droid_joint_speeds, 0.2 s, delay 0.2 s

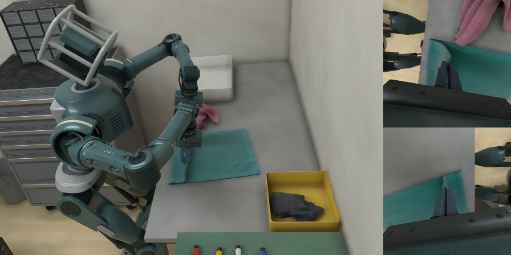R joints 100 37 -94 112 -72 93 -18, 366 -121 912, -18 -2 -98, -98 -5 18, 3. L joints 101 41 -94 116 -71 90 -13, 355 130 914, -17 -2 -98, 98 5 -17, 4. Torso joints 301. Base. Camera 574 -1109 1769, -13 80 -58, 99 8 -12

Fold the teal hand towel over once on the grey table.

[-0.25, -0.33, -0.10, -0.74, -0.08, -0.01, -0.53, 1.00, -0.16, -0.11, -0.23, -0.50, -0.06, -0.13, -0.33, 1.00, 0.000, 0.000, 0.000, 0.00]
